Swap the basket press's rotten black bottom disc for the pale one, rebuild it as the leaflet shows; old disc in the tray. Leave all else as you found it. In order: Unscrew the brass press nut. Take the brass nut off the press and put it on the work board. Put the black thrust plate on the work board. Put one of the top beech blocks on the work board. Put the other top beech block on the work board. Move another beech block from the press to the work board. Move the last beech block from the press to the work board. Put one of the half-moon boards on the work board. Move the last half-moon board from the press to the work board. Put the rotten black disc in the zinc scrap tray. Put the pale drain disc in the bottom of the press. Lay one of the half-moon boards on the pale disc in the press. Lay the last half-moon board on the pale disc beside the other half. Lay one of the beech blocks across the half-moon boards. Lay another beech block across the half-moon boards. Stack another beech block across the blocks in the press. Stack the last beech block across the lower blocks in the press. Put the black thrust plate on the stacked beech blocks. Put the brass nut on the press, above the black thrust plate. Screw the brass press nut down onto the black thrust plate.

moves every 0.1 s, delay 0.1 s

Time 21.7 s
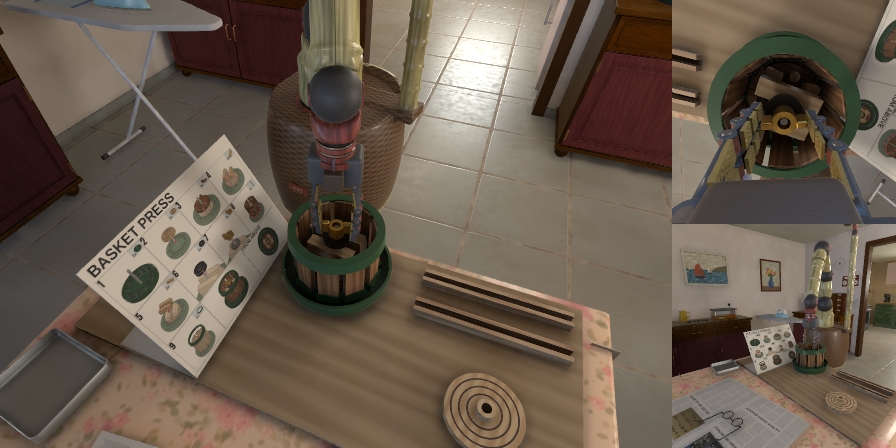C544 R498638390500600500401500490055e496484452

R498498502500441499500
R498498502500441499500
R498498502500441499500
R498498502500440499500
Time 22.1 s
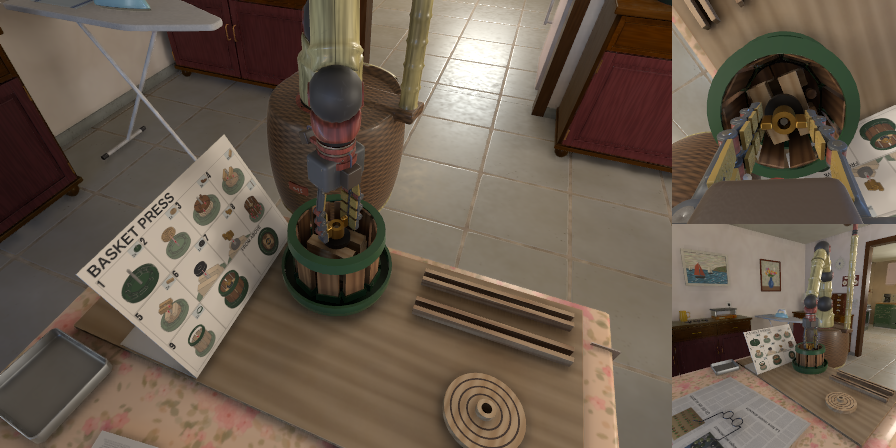C544 R498638390501600500432500426055e496484453

R498498502500440499500
R498498501500441500500
R498498501500441500500
R498498501500441500500
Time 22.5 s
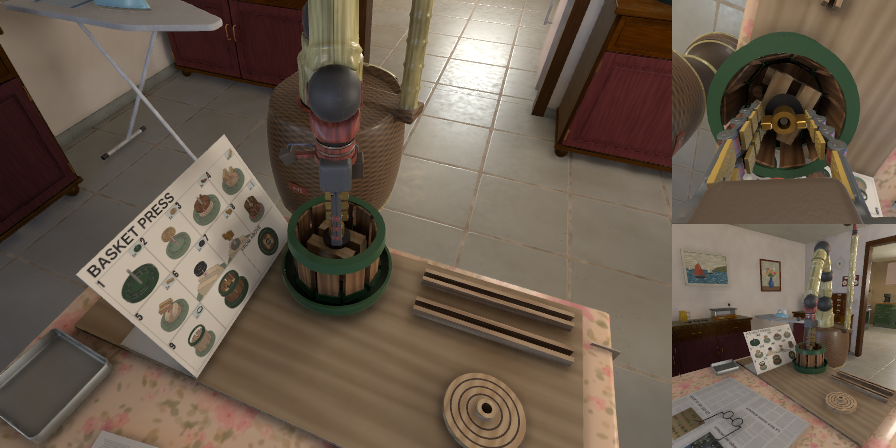C544 R498637391501600500519500402055e496484453

R498498501499440500500
R498498501499440500500
R498498501499442500500
R498498500499453500500
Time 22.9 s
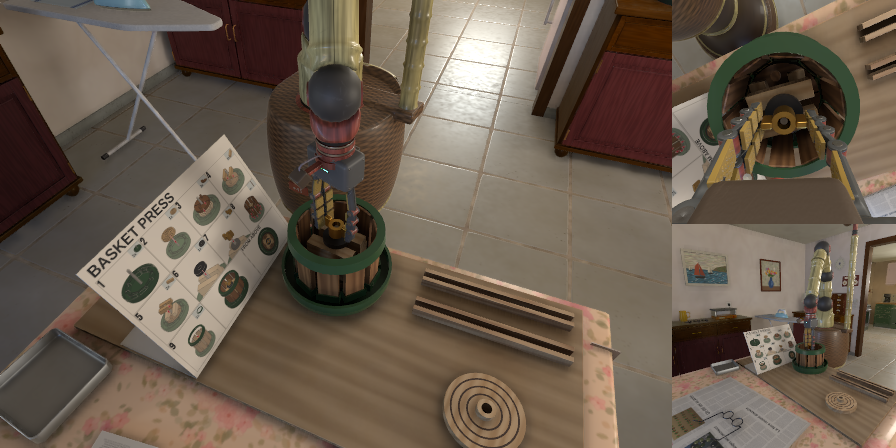C544 R498637391501600501585500448055e496484453

R498498500499466500510
R498498500499481500500
hold
hold
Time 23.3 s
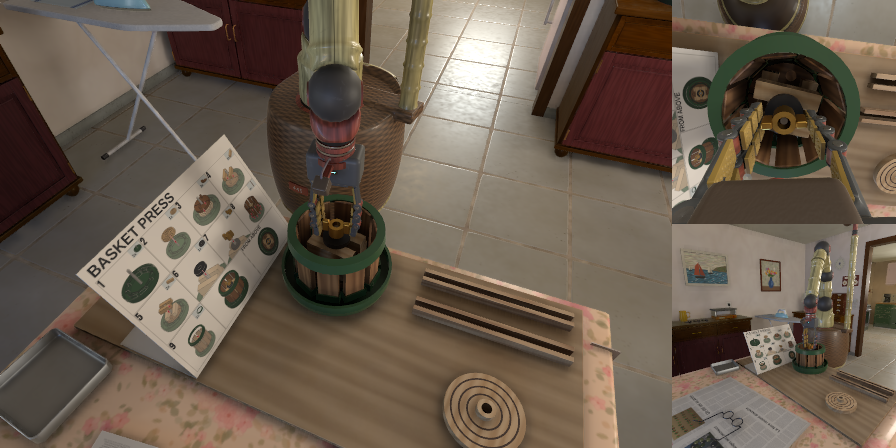C544 R498637391501600501598500478057e496484453

hold
hold
hold
hold
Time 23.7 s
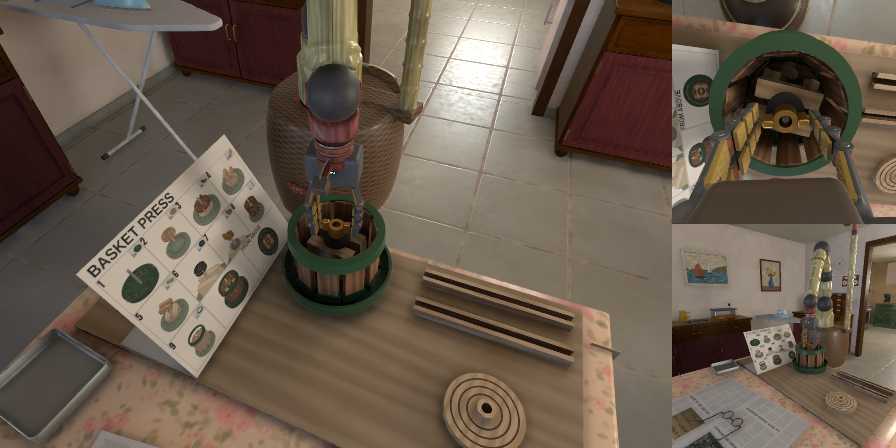C544 R498637390501600500597500477065e496484453

hold
hold
R500498502500515500500
R500498502500532500500
R500498501500547501500
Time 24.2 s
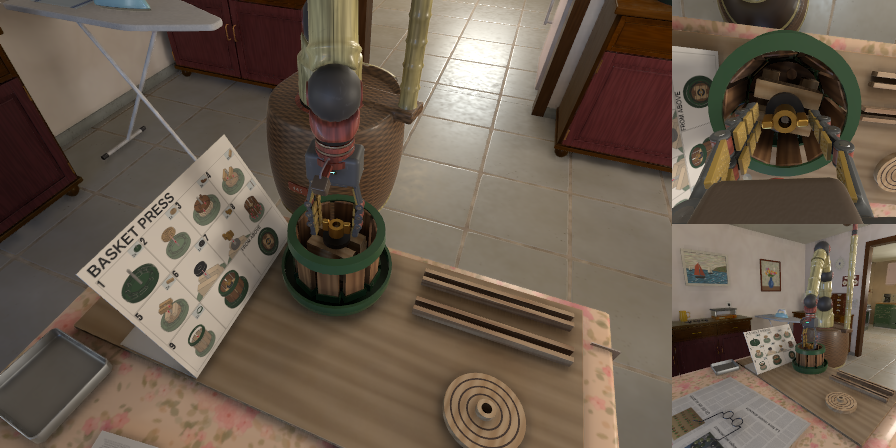C544 R498637391501600500594500465065e496484453

R499499501500555501500
R500499501500559501500
R500499502500559500500
R500498502500559500500
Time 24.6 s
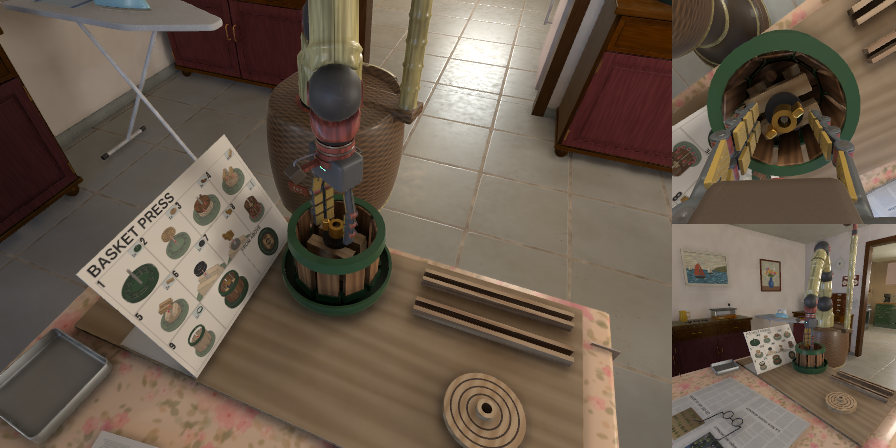C544 R498637391500600500553500415065e496484453

R499498502501560501500
R499498501501560501500
R500499501500559501500
R500499501500559501500
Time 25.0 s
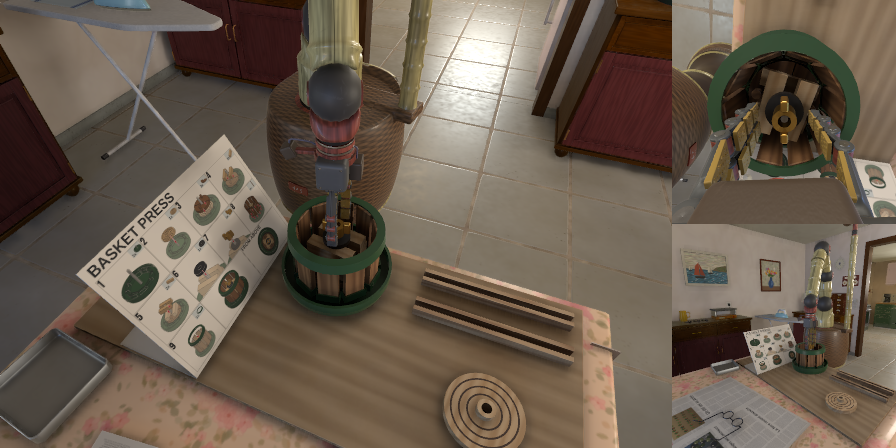C544 R498637391500600501473501404065e496484453

R500498502500559501500
R500498501500560500500
R500498501500560500500
R499498501500559501500
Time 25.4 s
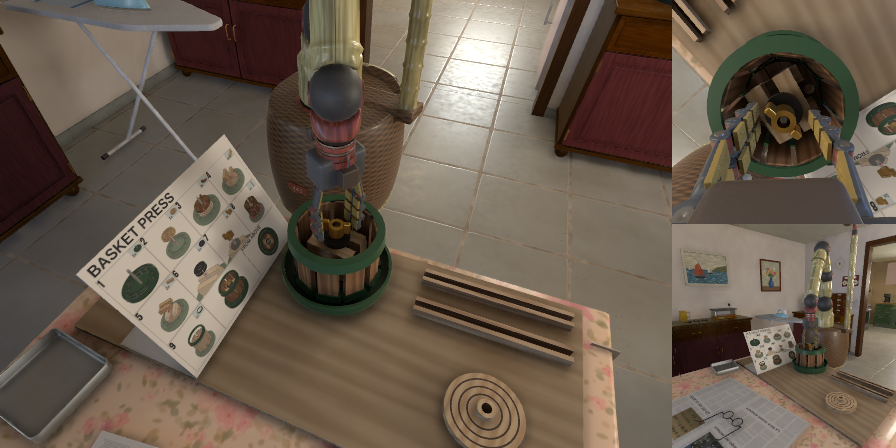C544 R498637391501600500406501465065e496484453

R499498501500559501500
R500499501500559501500
R500499502500560500473
R500498502500559500500
